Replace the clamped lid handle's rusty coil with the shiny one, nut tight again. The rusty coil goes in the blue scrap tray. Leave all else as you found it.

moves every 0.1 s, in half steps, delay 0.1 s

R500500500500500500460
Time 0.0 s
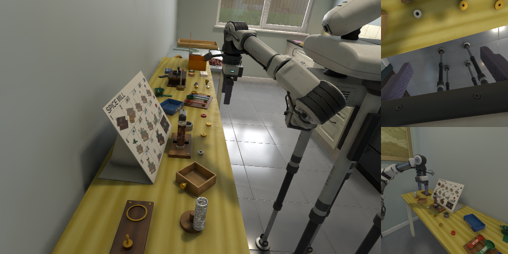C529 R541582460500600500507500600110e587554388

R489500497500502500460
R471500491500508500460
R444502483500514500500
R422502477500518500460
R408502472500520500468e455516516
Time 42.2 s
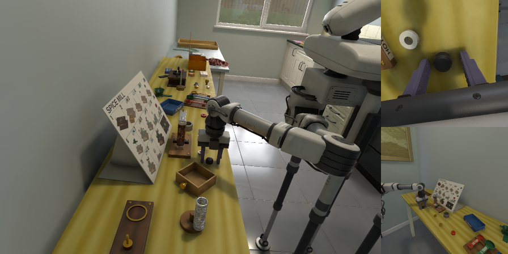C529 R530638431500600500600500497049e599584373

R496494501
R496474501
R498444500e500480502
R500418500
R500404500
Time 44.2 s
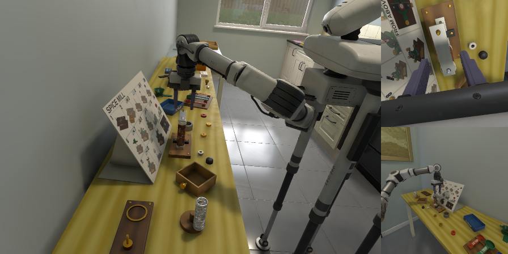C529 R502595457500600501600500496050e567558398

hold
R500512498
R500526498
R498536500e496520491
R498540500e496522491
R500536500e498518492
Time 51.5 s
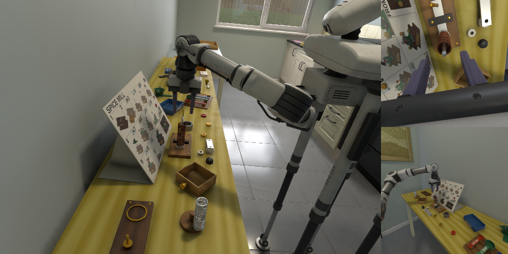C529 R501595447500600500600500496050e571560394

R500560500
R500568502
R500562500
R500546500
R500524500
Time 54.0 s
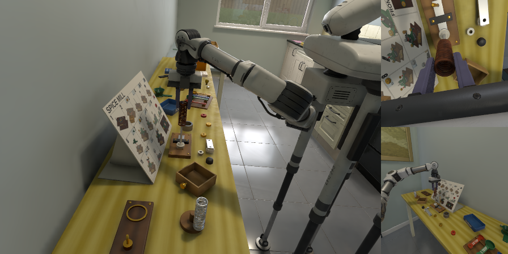C529 R501585448500600500600500496030e570553398

R491440554500502500500
R485476585500504500500
R483496601500504500500e450494556
R483502603500504502500
R483502603500504502500
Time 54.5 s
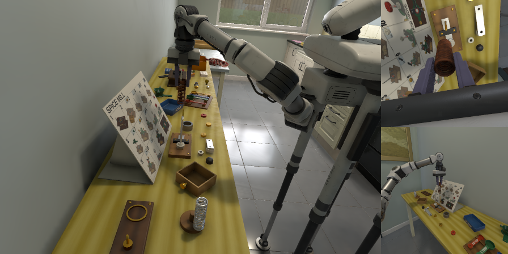C529 R498574469500600500600500493030e560548413

R483504603500506500500
R483510603500506500500
R483516601
R484524599500504502500
R484530599500506502500
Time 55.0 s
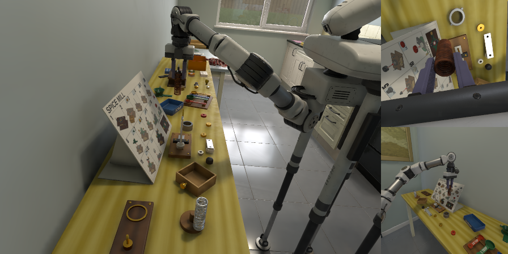C529 R494577494500600500599500490030e549548432

R485538595
R485544593502504500500
R486550590
R486552588500504502500
R486552588500504502500
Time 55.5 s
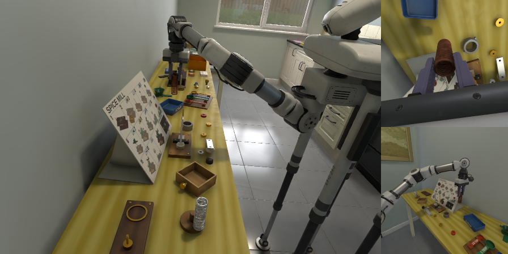C529 R489590522500600500599500485030e540554451

R487554586500504500500
R486552584500504500500
R487548578
R489538563500502502500
R493526543
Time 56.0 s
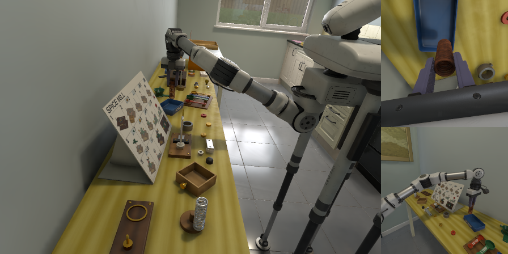C529 R486602542501600500598499483030e537562470

R497512521
hold
hold
hold
hold
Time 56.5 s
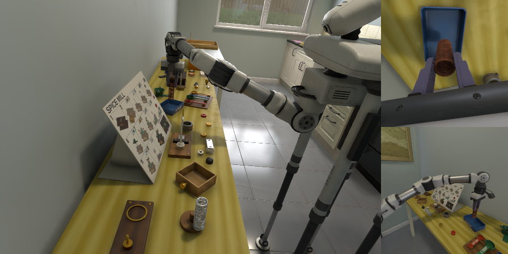C529 R485605546500600500598500482030e536563473

R500518500
R500540500502500500500
R500554498
R500552498
R500540500
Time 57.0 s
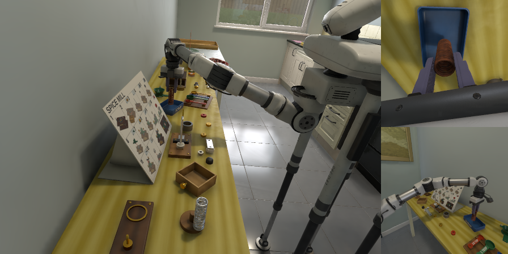C529 R485616545500600501598500482030e535567470

R500530500
R500522500
R500518500
R500512500
hold
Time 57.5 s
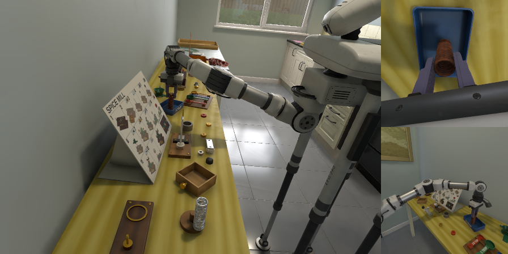C529 R485620545500600501598500482030e534569469

R500504500500500498500
hold
hold
R500506500500500500530
hold
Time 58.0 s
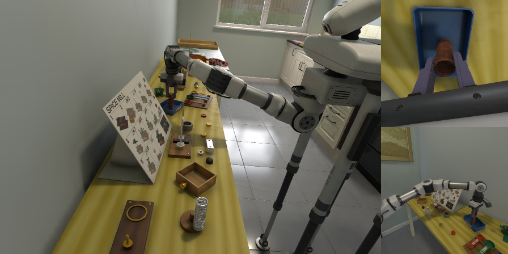C529 R485620545500600501598500482030e534569469

hold
hold
hold
hold
hold
hold
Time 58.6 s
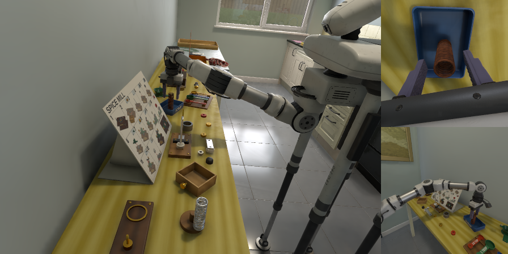C529 R485621545501600501598499483060e534570469

R500496502
R500478502
R500454500
R500426498
R500406498
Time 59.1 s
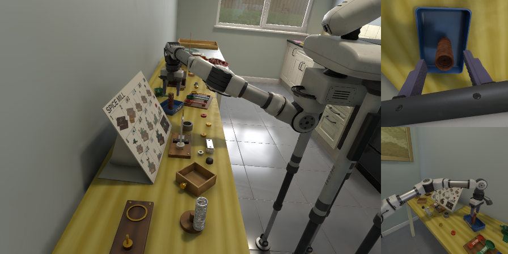C529 R485612545501600501598500482060e535566471

R502396493
R504398483
R507416455
R512438427
R512466404e505478406
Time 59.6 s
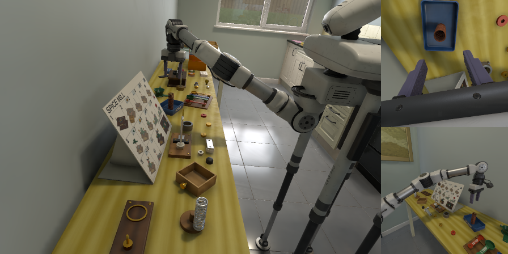C529 R487588536500600501598500482060e539555467

R517488397
R516500393
R518500392
R518500392
R516502393
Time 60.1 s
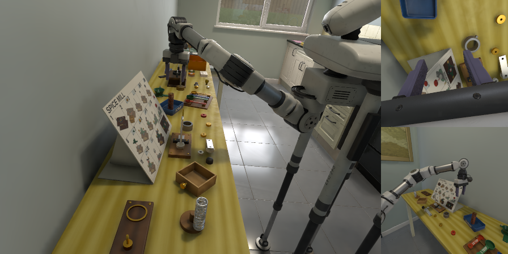C529 R492586505500600501598500482060e544552438

R516502393
R518500394
R518500392e537508420
R516500393
R516502393
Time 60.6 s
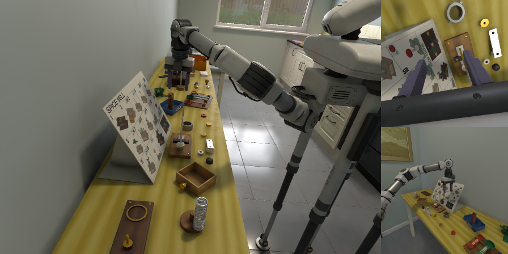C529 R496586476500600501598500482060e555553415

R518500394
R518500392500500498500
R516500393
R516500393
R516500395e547518451
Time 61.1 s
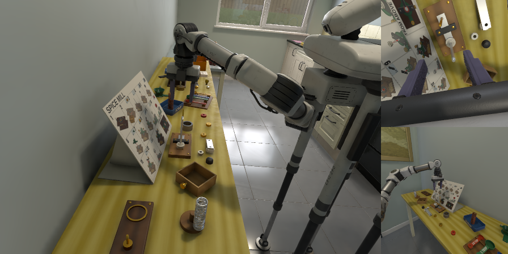C529 R500586450500600501598500482060e569555398

R516500395e546520455
R516500393e547518459
R516500393
R518500392
R518500392
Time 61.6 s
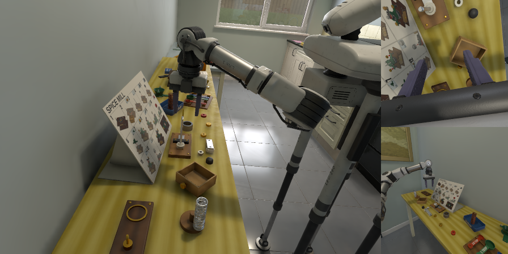C529 R505586418501600501598500482060e582560387

R516500393
R516500393
R516500393
R516500395
R516500395e529498491
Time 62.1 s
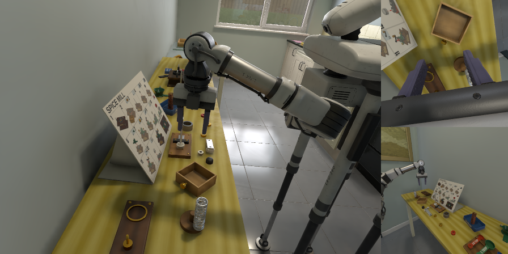C529 R509586393501600501598500482060e591563382

R518500392e528488495
R518502392e520492497
R516512395
R516526401
R511552423
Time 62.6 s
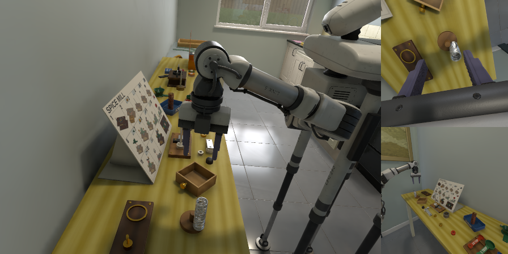C529 R514590362501600502598500482060e596563380

R509572446
R503570472
R501554489
R500528500
hold
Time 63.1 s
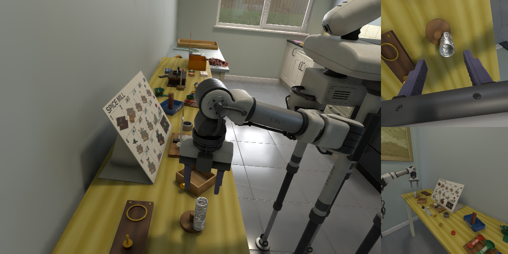C529 R515604357501600501598500482060e599571377

R500500500
hold
R500504500
R502516500
R506532499498500500500
R506546499
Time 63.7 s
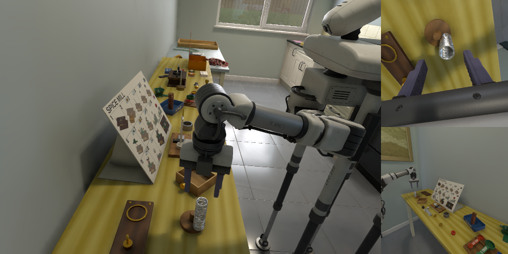C529 R515607357500600500598500482060e600572376

R504552499
R502548500
R502536500
R500520500
hold
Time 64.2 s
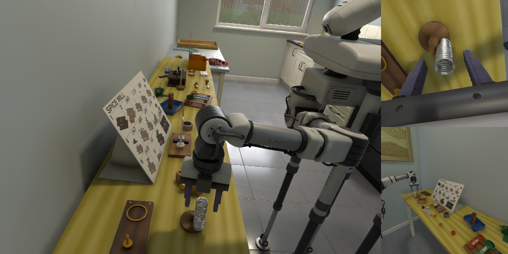C529 R516618357500600500598500483060e603577374

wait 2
R500500500500500500460
R500500500500500500460
R500500500500500500460
R500500500500500500460
R500500500500500500460
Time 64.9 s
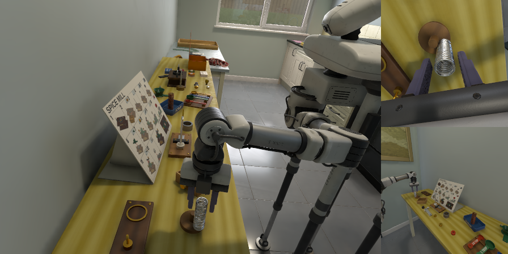C529 R516618357500600500598500483030e602577374

R500500500500500500470
hold
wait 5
R500480500
R500460500
R500442500
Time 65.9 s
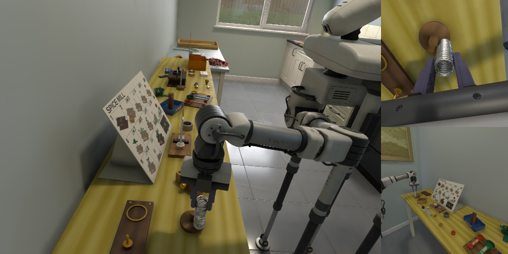C529 R516613357500600500598500482030e602575375

R500432502
R499418511
R496412526
R491426552500496500500
R485448578500494500500
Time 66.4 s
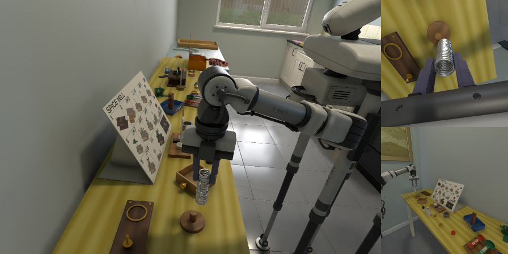C529 R515593365500600500599500484030e599565379

R485460593500494500500
R484462597500492500500e486482512
R486464597502492500500e481482513
R483466595502492500500
R483464595500494500500e474482519
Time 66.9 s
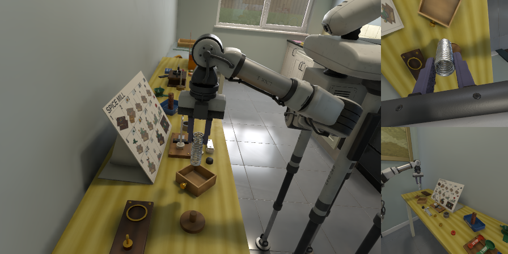C529 R510583390500600500600500491030e594558383

R484464597500494500500e468484521
R484468597502494500500e467482523
R484472599502494500500
R484478599500496500500
R485482601500496500500e457492526
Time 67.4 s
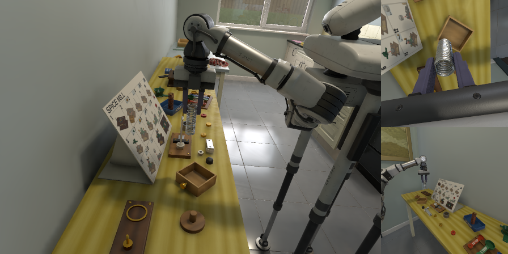C529 R506575417500600500600500496030e585553389

R483490601
R482496600
R484498597
R487498592
R488500573500500502500
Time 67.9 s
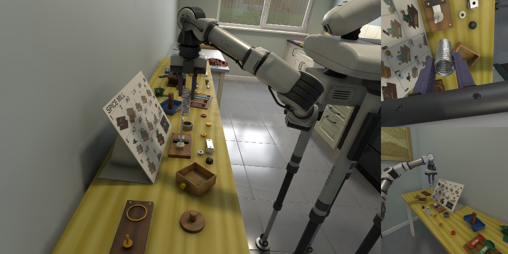C529 R502574441501600500600499497030e574550398

R492500550
R496500524
hold
hold
hold
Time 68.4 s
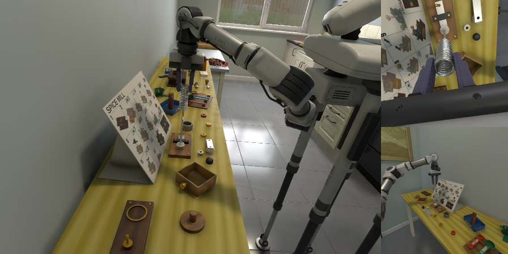C529 R501574447500600500600500497030e571549401

hold
R500520500
R500542500498500500500
R500560500
R500568500
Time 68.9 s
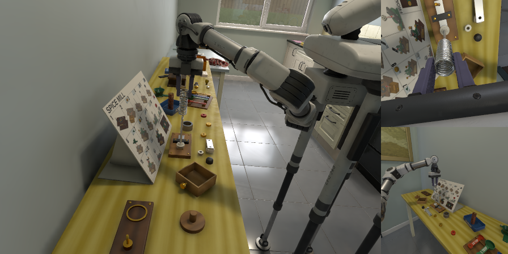C529 R501582447500600499600500497030e572552398

R502574500e498536478
R502574500e496538478
R500574500
R500570500
R500560500
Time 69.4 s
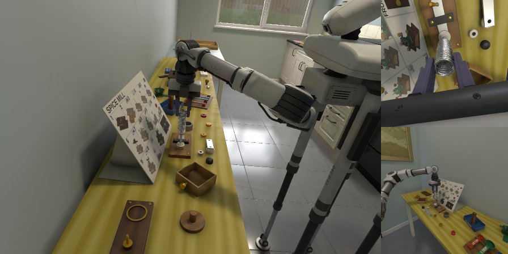C529 R501604447500600499600500497030e571561393

R502544500
R500524500
hold
hold
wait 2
R500508500
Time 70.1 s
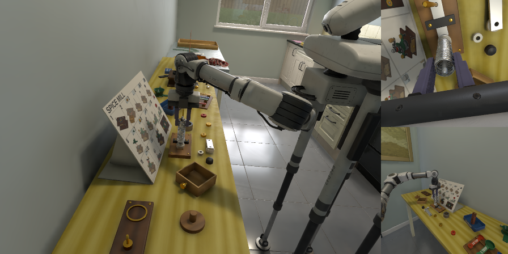C529 R501608447499600499600500497030e571563392

R500516500500500498500
R500522500
R500520500
R500512498
hold
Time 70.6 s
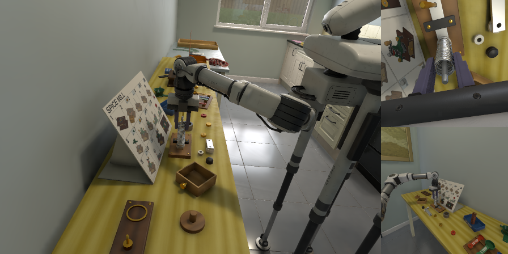C529 R501612447500600499600500497030e571565391

hold
hold
R500502500498500500521
hold
hold
hold
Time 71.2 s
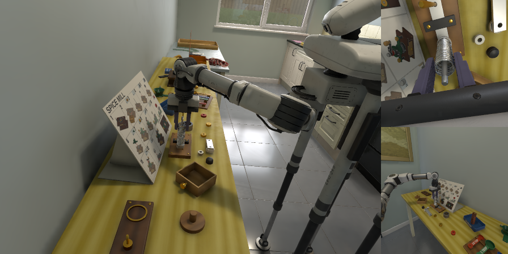C529 R501613447500600499600500497045e571565391

hold
hold
R500488500
R500468500502500500500
R500440502
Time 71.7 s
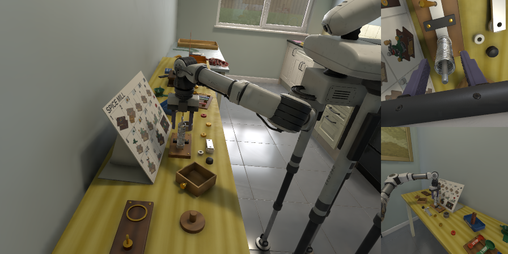C529 R501608447500600500600500497051e571564392

R503416503502500501500
R525422516
R561454538e524476498
R588484552e529486491
R595498556
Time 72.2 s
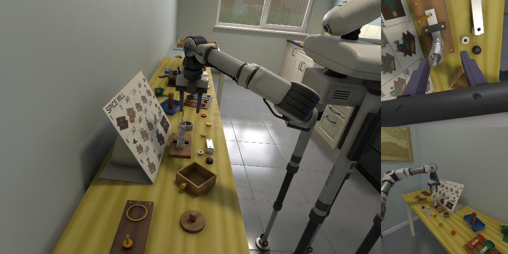C529 R512595454499600500600501497051e576556393

R593512555498500499500
R587530550491500498500e513486501
R569556536481500499500e481508507
R539582515471500499500e461512516
R515596500465500501500e456498530
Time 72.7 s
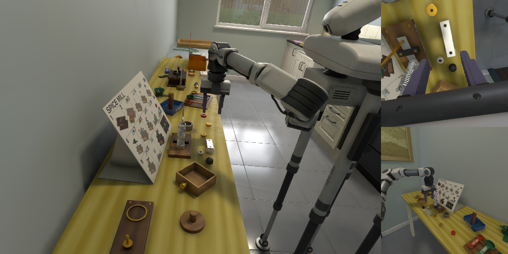C529 R531606464499599486600500497051e575555394

R505594495463500501500e452494539
R502580493469502502500e446518532
R500562494478502502500e452530521
R501538496485500500500
R501516498
